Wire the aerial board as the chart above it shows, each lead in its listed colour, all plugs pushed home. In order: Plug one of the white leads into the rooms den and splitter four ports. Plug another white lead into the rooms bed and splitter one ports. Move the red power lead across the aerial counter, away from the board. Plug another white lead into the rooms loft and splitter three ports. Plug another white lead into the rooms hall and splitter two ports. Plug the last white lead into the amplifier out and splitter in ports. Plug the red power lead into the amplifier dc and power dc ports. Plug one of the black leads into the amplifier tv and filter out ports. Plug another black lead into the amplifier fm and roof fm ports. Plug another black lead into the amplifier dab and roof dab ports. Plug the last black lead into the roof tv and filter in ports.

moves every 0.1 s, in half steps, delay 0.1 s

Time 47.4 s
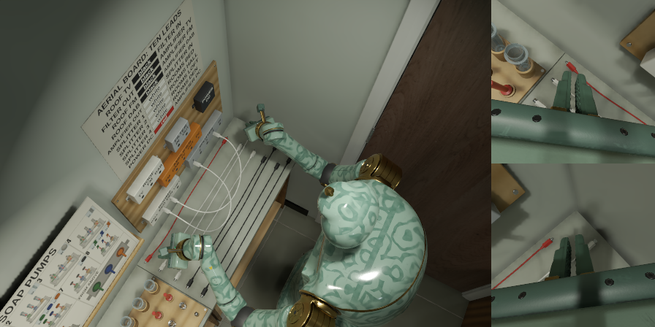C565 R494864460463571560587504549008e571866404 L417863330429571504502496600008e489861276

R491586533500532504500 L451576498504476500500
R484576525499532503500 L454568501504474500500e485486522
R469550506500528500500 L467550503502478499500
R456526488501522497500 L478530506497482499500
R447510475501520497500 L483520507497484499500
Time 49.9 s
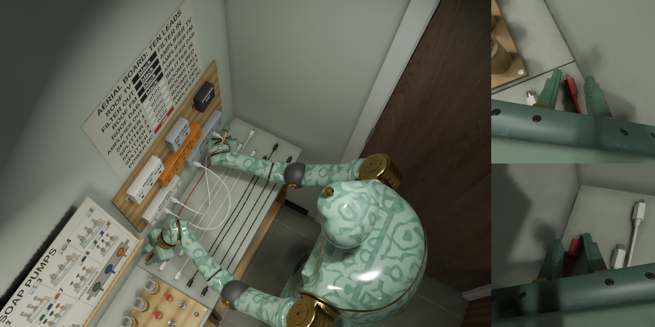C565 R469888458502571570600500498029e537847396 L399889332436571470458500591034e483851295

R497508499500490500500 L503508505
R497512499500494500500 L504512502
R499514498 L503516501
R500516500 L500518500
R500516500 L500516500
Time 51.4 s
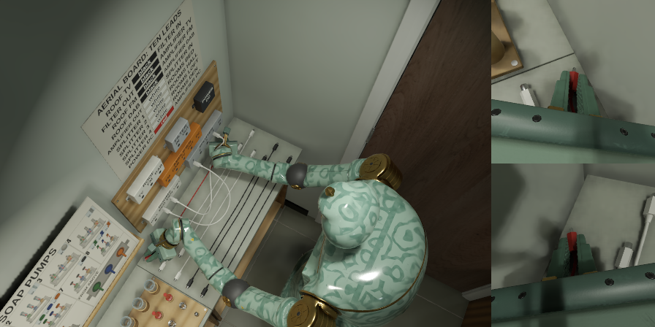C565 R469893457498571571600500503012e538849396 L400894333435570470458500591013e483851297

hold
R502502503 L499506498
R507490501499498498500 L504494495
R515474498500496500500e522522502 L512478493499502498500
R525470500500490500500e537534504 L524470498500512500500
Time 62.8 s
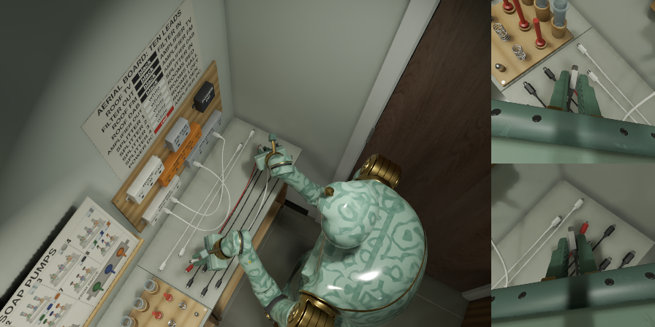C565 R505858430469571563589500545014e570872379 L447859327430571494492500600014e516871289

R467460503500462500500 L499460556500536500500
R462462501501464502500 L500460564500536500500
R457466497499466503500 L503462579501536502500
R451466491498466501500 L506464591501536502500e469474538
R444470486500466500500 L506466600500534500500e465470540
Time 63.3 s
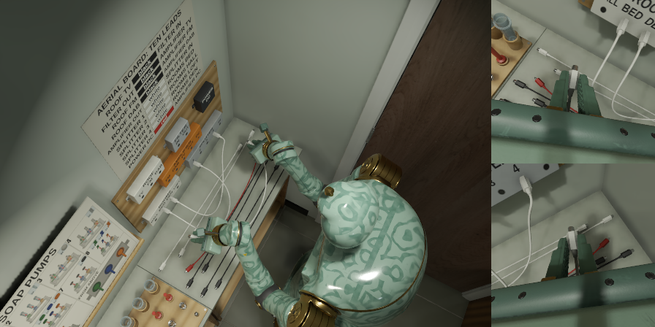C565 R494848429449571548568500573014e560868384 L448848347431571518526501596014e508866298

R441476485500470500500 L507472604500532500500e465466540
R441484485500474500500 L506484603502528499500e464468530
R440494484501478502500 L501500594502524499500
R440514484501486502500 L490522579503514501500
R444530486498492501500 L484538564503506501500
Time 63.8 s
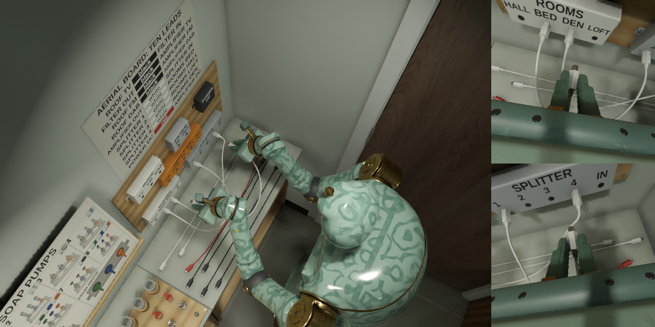C565 R477846425439571536550499586014e554863390 L447847374438571533547501588013e498857306

R453532490 L484540548
R466528492 L487536533
R484516496501500502500 L493520516
hold
R502502499 L501500497500500500500
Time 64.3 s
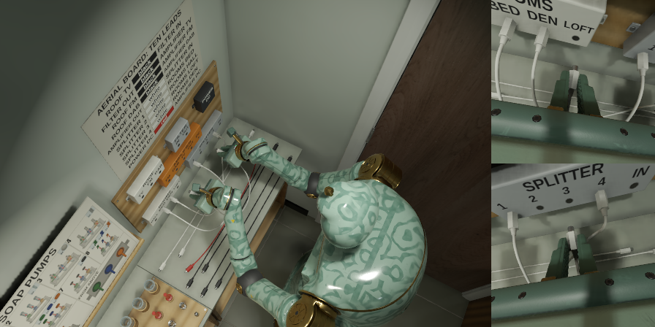C565 R469852424438571534549500587014e554862393 L444854382438570534549500587013e495855305

hold
hold
hold
L502500499
hold
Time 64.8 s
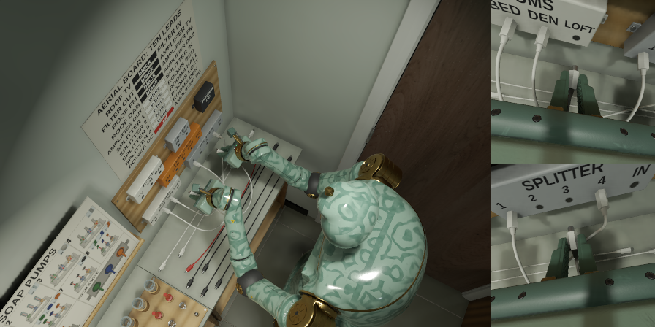C565 R469852424438571534549500587014e554862393 L444854382438571534549500587013e495855305

hold
hold
hold
hold
hold
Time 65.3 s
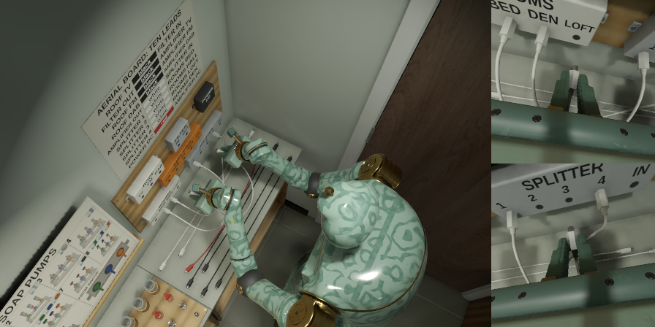C565 R469852424438571534549500587014e554862393 L444854382438571534549500587013e495855305

hold
hold
hold
hold
hold
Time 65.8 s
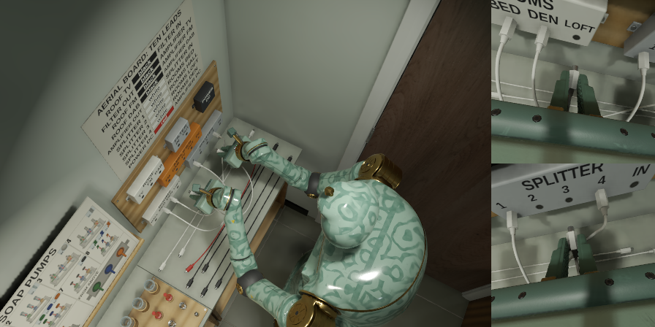C565 R469852424438571534549500587014e554862393 L444854382438571534549500587013e495855305

R493490508498500497500 L488492502499500498500
R485484518496498493500 L473486506498500497500
R480486518498498492500 L470486508500502496500
R481490515 L475492509500502496500
R482492513499500498500 L480494509499500498500
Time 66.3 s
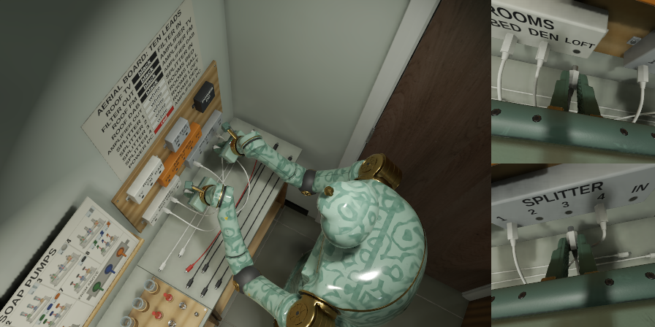C565 R464850428441574532548500588014e548858395 L438852383441573534549500587013e491851308

R482498513e490486519 L480496509e480484502
R484500512 L482498508
R486500508 L486498508
R487498505 L488500507
R486500508 L486500508
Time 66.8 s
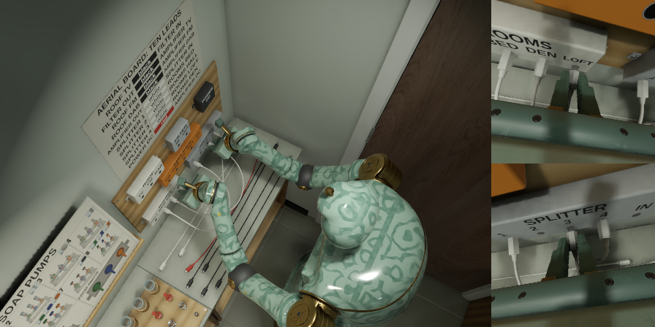C565 R460850430442575532548500588014e546855398 L434852385441573533549500587013e488847309

R483500510 L483502510
R482502513 L479502512
R484502512
L488502507
hold
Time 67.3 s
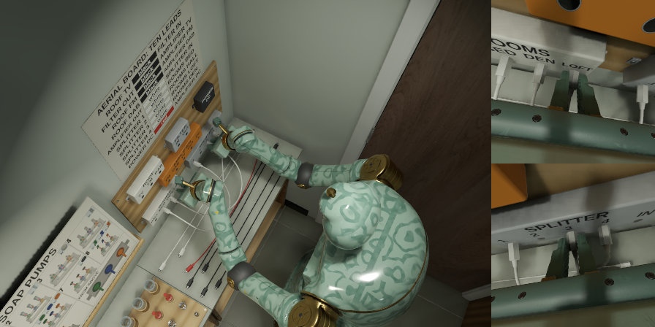C565 R459850431442575531548500588014e545853399 L433852386441574533549500587013e487846309

hold
R495500503501500502500 L493502504501500502500
R500500500500500500500 L498502501500500500500
L500500500
R500498500500500500514 L498502501500500500516
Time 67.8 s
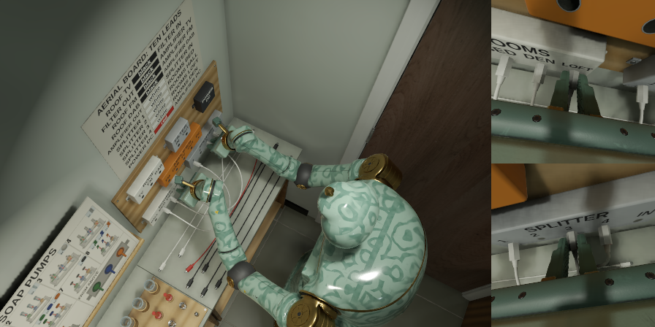C565 R459850431443576531548500588014e544854399 L433852386442574533549500587013e487846310

hold
L500500500
L503496498
R505496497 L507494496
R516486491 L516486491
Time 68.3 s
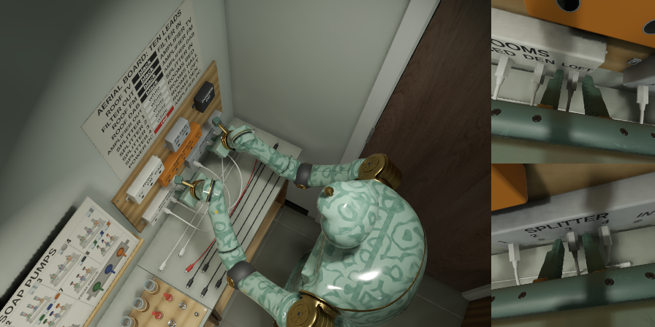C565 R459849431443576531548500588028e544854398 L433851386442574533549500587029e487846310

R528474484 L528476484
R541470483501500502500 L537468472501500502500
R552470491502500503481 L538468458502500503480
R568478507504504507500 L530474435502498503500e522534478
R578486524507510508500 L519480413503494505500e522538467
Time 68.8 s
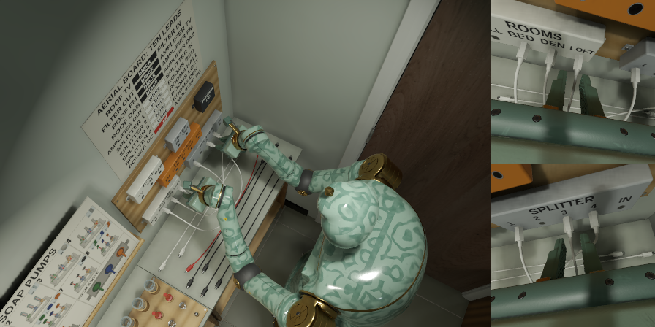C565 R472842429440573533549500587008e547858393 L442844376440573534549499587008e493853308

R571492536505514504500 L499486402500488504500e520536463
R559494543501516502500 L479494395499482503500e512528465
R550500547500518500500e517508513 L466500395500480500500e507522464
R547504549500520500500 L458504395500478500500e502518462
R544512553500524500500 L456512398497474499500e498514460
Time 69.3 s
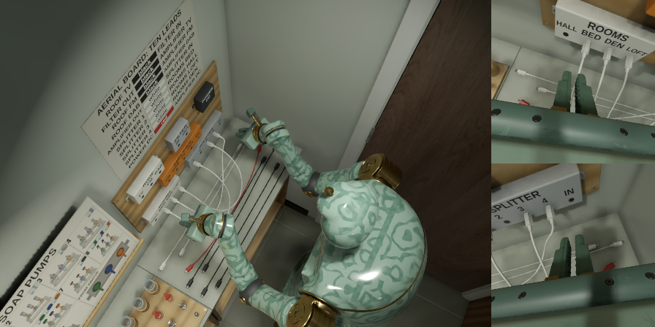C565 R488842440444571543562500579008e554862395 L436843348434571525535499594008e496861297

R539524556500526500500 L455526404496468500500e496514456
R526538554500528500500 L457540421496464500500e495512459
R515548547499528503500 L462550441495462499500e497508467
R507554540499526503500 L466556460495462499500e499504478
R501560534499526503500 L469560474493462499500e499502489
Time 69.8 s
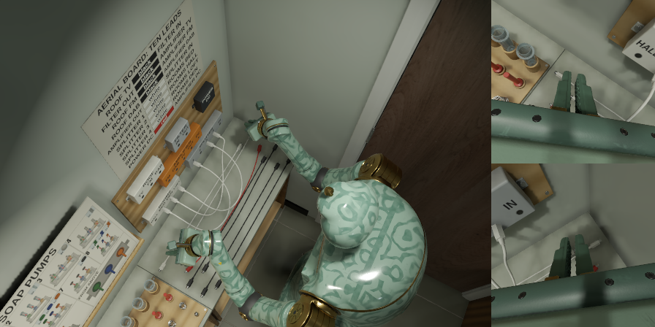C565 R494853454456571556580502560008e563865400 L425854328430572499502503600008e496863287

R495564532500524504500 L471564482493464499500
R493564532499524505500 L473564485495464499500
R494564531498524504500 L476564486495464499500
R494564531499524503500 L477564488495464499500
R494564531499524503500 L477564488495464499500e489488520
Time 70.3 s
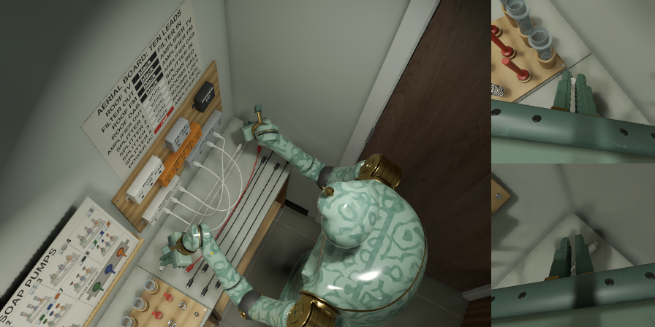C565 R492871464468570564592505540008e568866401 L417873324437572471468510594008e495862290

R495562528498526504520 L479562487496464500521e485482522
R497552523499528503500 L484554493497466499500e489480529
R499542514501530502500 L495542503500470500500
R503528505500528500500 L507530512501476502500
R504514500499526498500 L518520520502480503500
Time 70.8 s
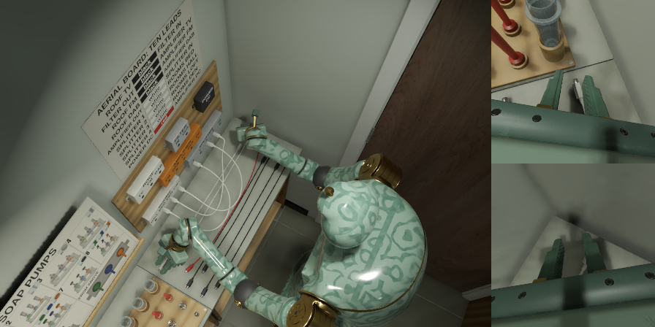C565 R492885470486571569599507514028e563865400 L414886323449570451441512580029e493857299

R506506494501524497500 L526508525505482504500
R507504492501524497500 L529502527505484504500
R507502492500524496500 L530500529505486504500
R507500492500524496500 L529500527505488504500
R508500491501524497500 L527500526505488504500
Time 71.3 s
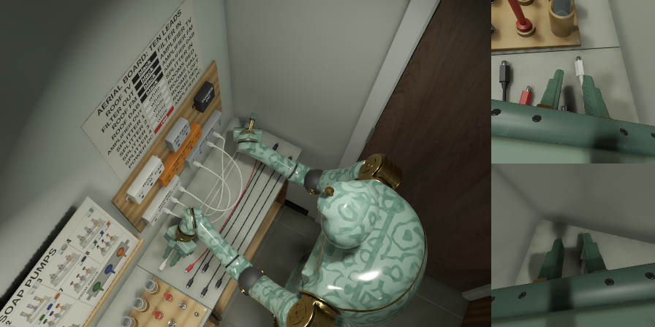C565 R494886468504571570599504490028e554862395 L422888330453570446429506570029e497855308

R510498490501524497500 L527500526504486502500
R509498488500524496500 L529500527504486502500
R507500489500524496500 L528500525505488504500
R507500492501522497500 L524500521505490504500
R505498493501518497500 L519500517502492503500
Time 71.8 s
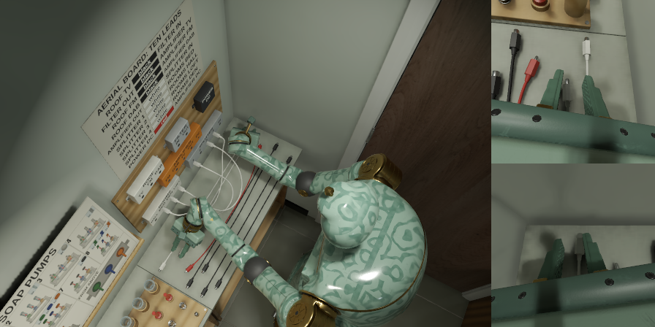C565 R496887465522571567595501468028e546857392 L429888337457571444421501561029e501852315

R504498495 L511500512
L505498504500498500500
L502498499
R500498500
hold
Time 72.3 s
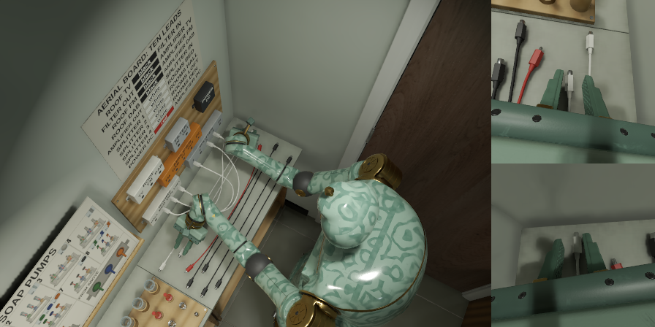C565 R496887465526570566593500464028e545856392 L431888339458571443420500559029e502851317

hold
hold
hold
hold
hold
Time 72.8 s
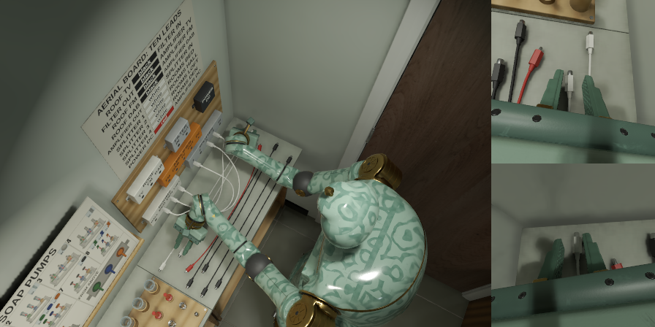C565 R496887465525570566593500464028e545856392 L431888339458571443420500559029e502851317

hold
R504508500500502500500e505502509 L502508499
R507516501 L503516501
R504520500 L503518501
R502518499 L502518499
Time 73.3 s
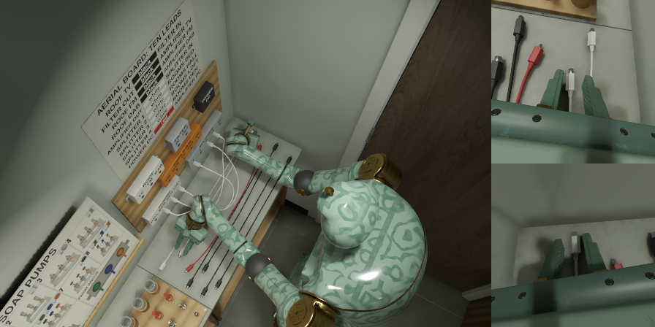C565 R497890465526570566593500464028e546857393 L431891339458571443420500559029e502852316

R502516499 L500518500
R502516499 L500516500
R502510499 L500508500
R500502500 L502504499
hold
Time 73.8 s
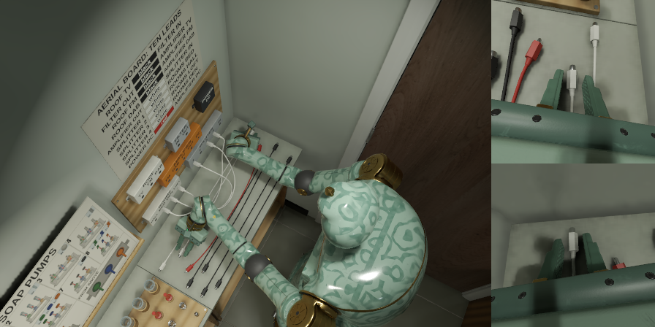C565 R497893465526570566593500463028e546857393 L431894339458570443420500559029e501851316

R500502500498500501472 L502504499502500499471
hold
hold
L498506501
hold
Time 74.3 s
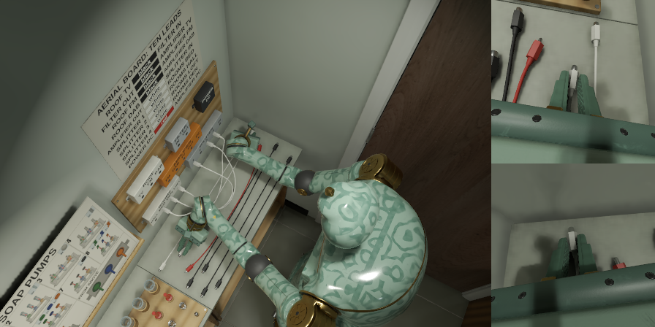C565 R497893465526571566593500464014e546857393 L431894339458571443420500559014e501852316

hold
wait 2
R507486496 L505490497503502501500e506512490
R515472489500496500500 L514474492503504501500e519524485
R528468477500488500500 L530472480500512500500e536538475
R544478464500480500500 L543478471497520499500e551552460
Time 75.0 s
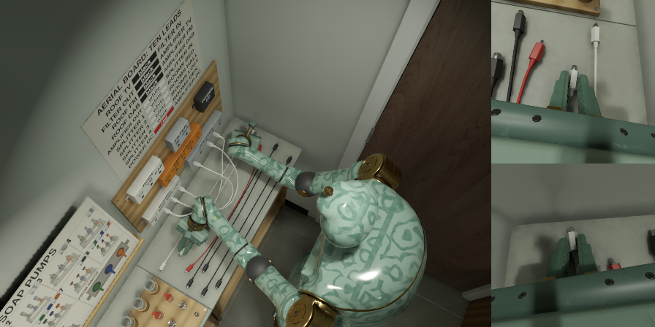C565 R499889463524571566594500466014e550861390 L433891338456571445421499562014e506857312

R555488455502474499500 L551486464498526501500e557558442
R561492449501470497500 L556492461498530501500
R563490448499470498500 L557490463498532501500
R556484449500470500500e589530470 L555482467498534501500
R535460452500468500500e566518479 L543460478497534499500
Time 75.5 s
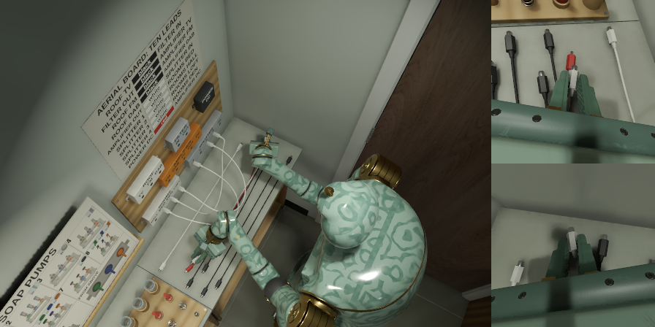C565 R513886451507571570599500490014e569872380 L446887329444571457439499579014e519869298

R514436455499466498500e530506483 L531438489497532499500
R489424465499466498500e495498491 L515424503498532501500
R470418471500466500500e469494499 L502418512498532501500
R457426476500466500500e460490507 L494426517498532501500
R451440482500464500500 L489440520500532500500
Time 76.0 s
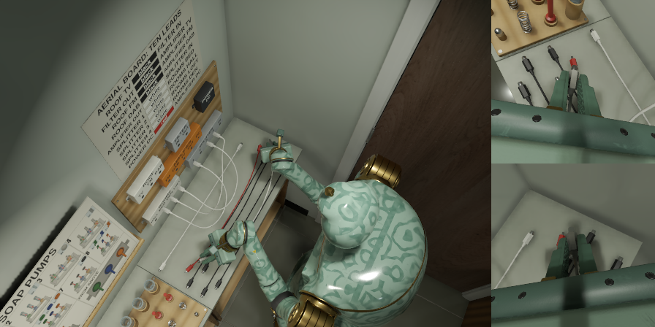C565 R514867439482571568597500525014e573873377 L453868328433571479470500595014e521871291

R448450486500464500500 L487450521500532500500
R446458487500464500500 L486458524498530501500
R443460484502464499500 L482462524498532501500e462492498
R442462480502464499500 L479466524501532502500e458492494
R442464471503464498500 L477472525503534501500e460492491
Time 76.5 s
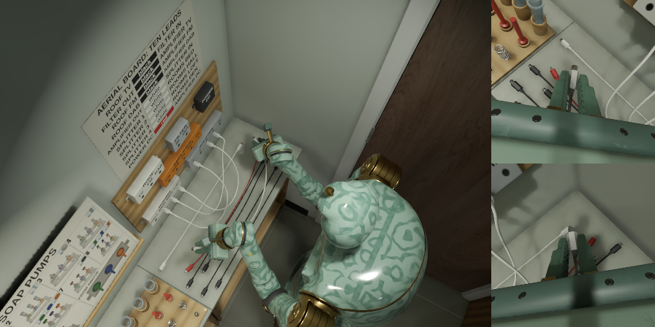C565 R498854435461571559582499557014e562869381 L448856335429571500501501600014e512869292

R440466463506464494500 L475478526500534500500e458490487
R438466452508466493500 L472486527500536500500
R439470445509466492500e465480504 L467494528500536500500
R435478443511468491500e470480508 L463496528500534500500
R434490448509472492500e475482509 L462500531500530500500
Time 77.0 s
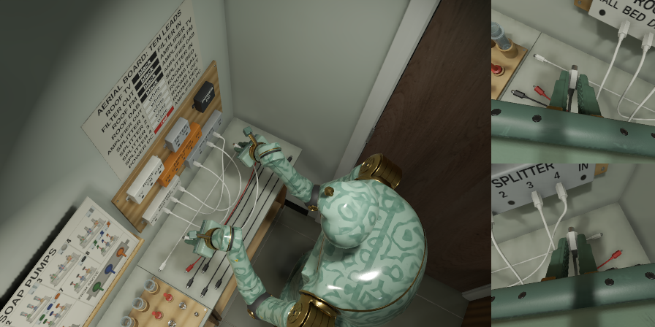C565 R481845423448570548559489580014e552863383 L440852343433571523533501594014e498865286

R436512460508482493500 L458504531502522499500
R443532473509490495500 L458508531503516501500
R454536485506496499500 L465508527501510502500
R466530492504498500500 L472506520
R482518496 L485504511500502500500
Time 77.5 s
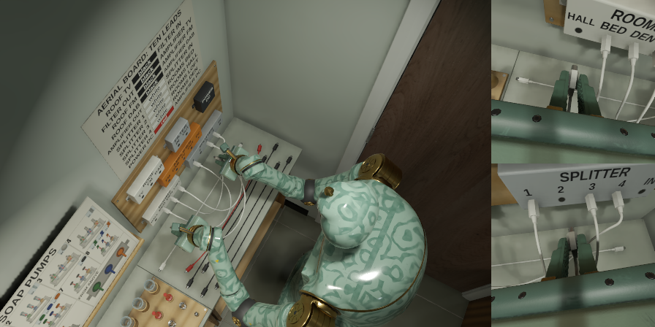C565 R465851414446569547548479585014e549860387 L429854351438571534548500588014e489860283

hold
hold
hold
hold
hold
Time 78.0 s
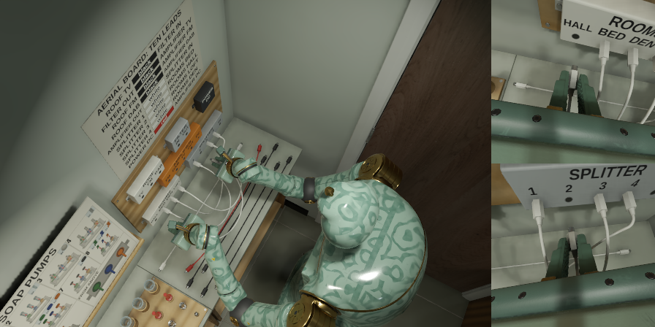C565 R464852414445569547548479585014e549861387 L428854352438571534549500587014e489860283

hold
hold
hold
R492492507 L488492502502502499500
R483486514501498502500 L473486506503504501500
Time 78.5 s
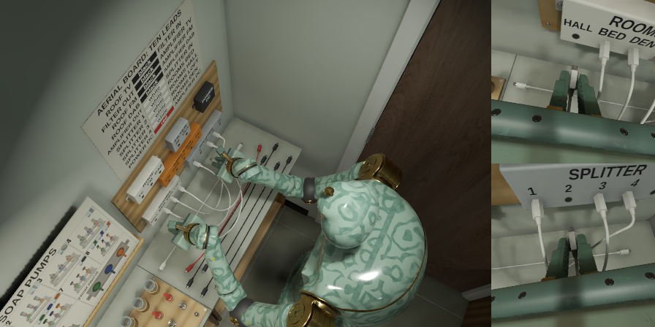C565 R463852414445569547548479585014e548860388 L427854352439571535549500587014e488859283

R477486516 L471488505501504502500
R478490515 L474490508
R480492514 L478492510500502500500
R482498513 L481496511
R484500509 L483498510
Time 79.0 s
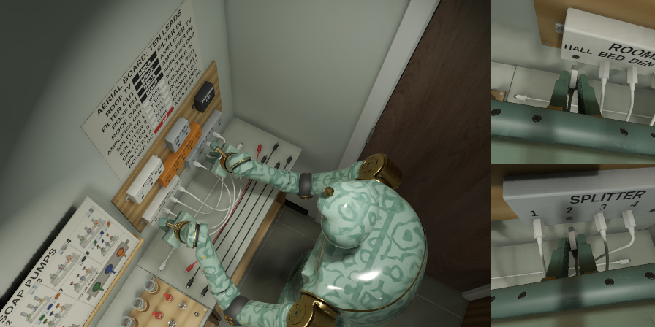C565 R457850419445569547547479586014e545856391 L420852354440571537551500586014e483855285

R485498506 L486498508
R488498507e496492516 L488500507
R489500509 L486502508
R484502512 L483502510
R481502511501500502500 L481504511
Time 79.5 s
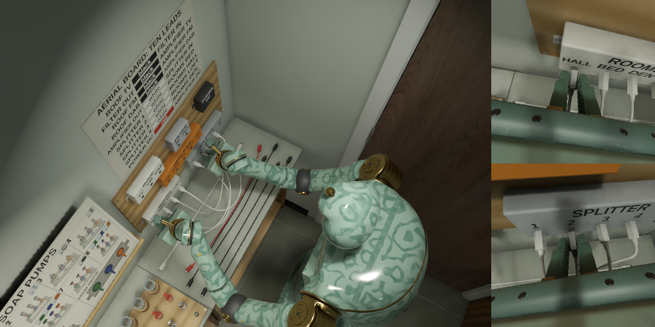C565 R454850420445569547547479586014e543854394 L417852356440571536552500586014e481853286

L483504510
R491502508
hold
hold
R495500503 L495502503
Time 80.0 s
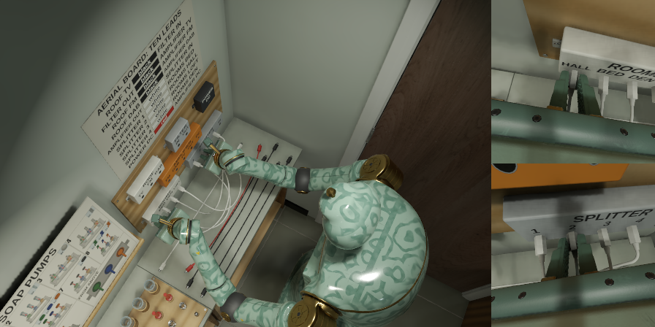C565 R453850421445569547547479586014e542853394 L416852356440571536551500586014e481853287

R500500500500500500500 L500500500
hold
R500500500500500500514 L500500500500500500514
hold
L501500502
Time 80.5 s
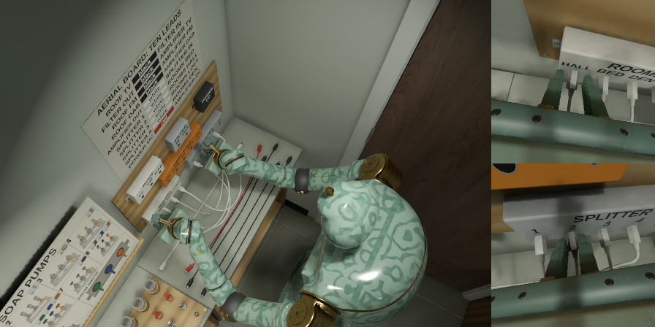C565 R453850421445569547547479586028e542853394 L416852356440571536551500586028e481853286

R502498499
R505494497 L505496497e496500493
R515486489 L516486491
R526476481 L527476482
R538470478 L536470475
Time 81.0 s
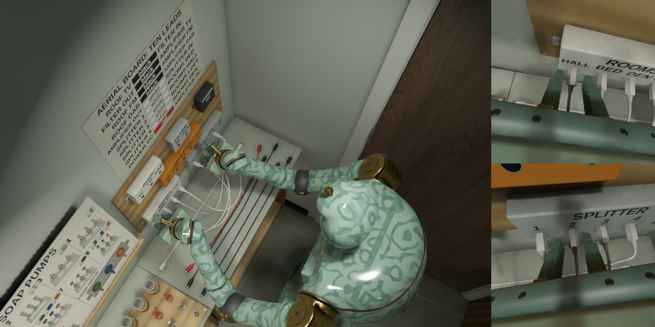C565 R455848419445569547547479586028e542854393 L418850355440571536551500586028e481853286

R549470486503502498481 L540472466500498500481
R567478508504504495500 L540478452500490500500
R580484531506508494500e526522492 L536486443500484500500
R583490552506512494500e529520506 L527492446500474500500
R576496569506518494500 L514496455500466500500
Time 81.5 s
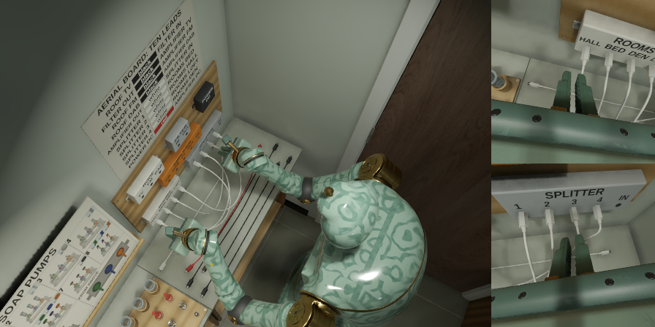C565 R474841423449568552551474582008e548860387 L429844341435570530541499591008e489859285

R569500576504520495500 L505500465499464498500
R561502576503520498500 L501504469499462498500
R556510574503522498500e528510533 L497510470497462499500
R549522574502526499500e530510536 L492522470497464499500
R537540573501530502500e535510533 L481540471496464500500
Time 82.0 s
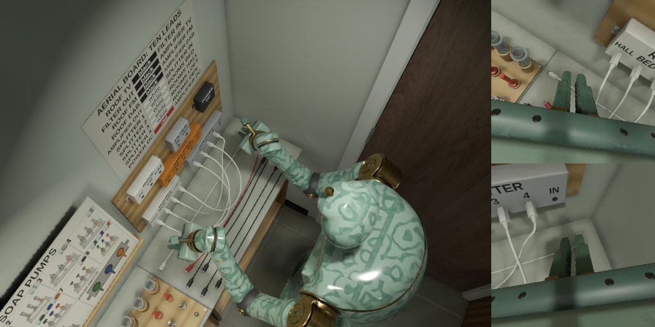C565 R491844444463568563566471570008e555863395 L428846332430571505507500600008e494862291

R525558569498534504500e537510529 L472558475495466499500
R513574559497536506500 L464572477493474499500
R501584550498534508500 L460582482493480499500e483500462
R492588543496534509500 L456586484493482499500e479496468
R490588543496534509520 L456586484492482498520e481492479
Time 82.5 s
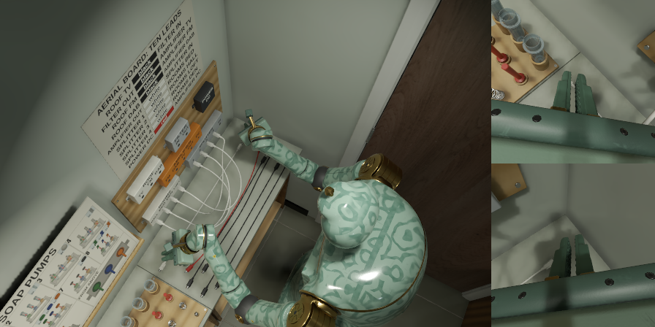C565 R493865460481568571587478545008e562864400 L418867327432571482482507598008e492862284

R491588542496534509500 L457586485492482498500e480488489
R491582537496534509500 L463582487495482499500e482488501
R490564519497530511500 L473562490498480501500e489490513
R489540497499526510500 L486538496501478502500
R489522481500524509500 L496520500504478502500
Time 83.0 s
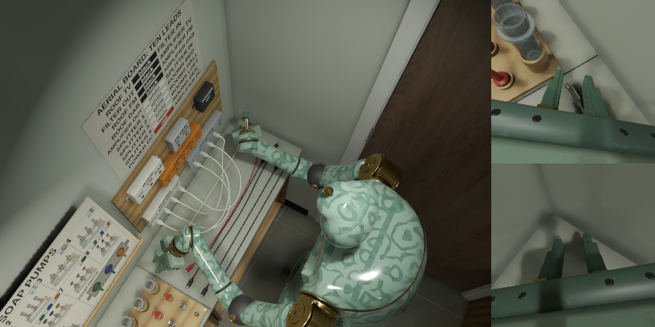C565 R491884468497570572598487517028e557862401 L410886323437570466463512592028e488859286

R487510473499524507500 L502512503505480501500
R487506466499522507500 L506506503505480501500
R487500461499522507500 L506502503506478503500
R487498461499522507500 L509500504506478503500
R488500463501522506500 L509500504506478503500
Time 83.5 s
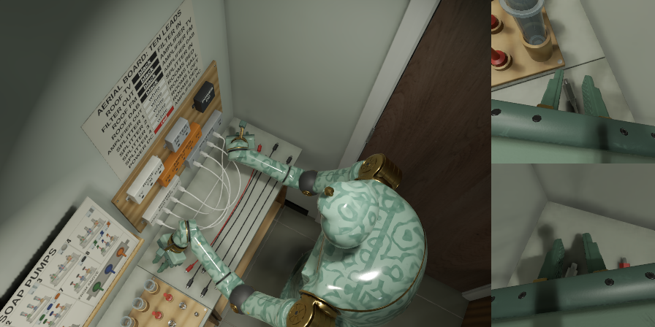C565 R487886459508570571600494495028e549859392 L411888324443570457444506583028e489857294

R488500463501522506500 L509500504506476503500
R488500463499520507500 L509500504505478504500
R491500468501518506500 L509500504505482504500
R492498474500516504500 L508500502504484502500
R496498484499508503500
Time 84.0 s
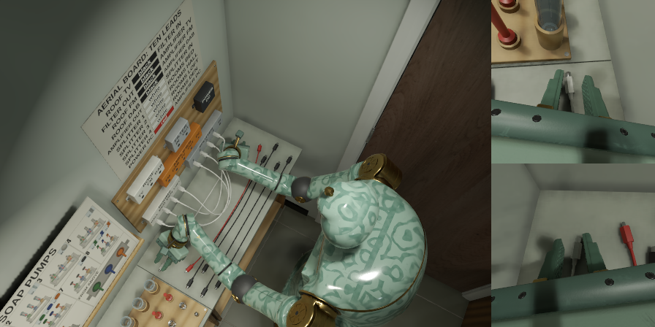C565 R484887450517571569597499476028e542855385 L413888325450571450429500570028e490855301

L501498502
hold
hold
hold
hold
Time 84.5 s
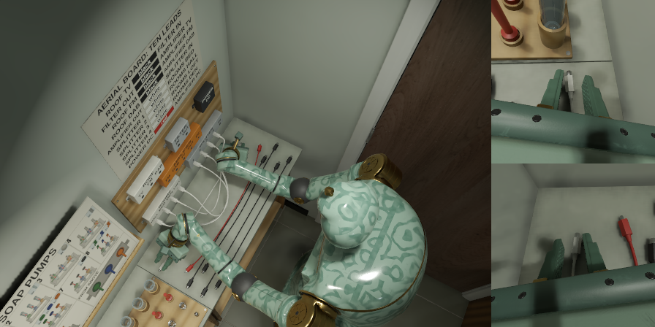C565 R484887449518571568597500475028e541855385 L413888326451571450429500570028e490854302

hold
L499498498
hold
hold
hold
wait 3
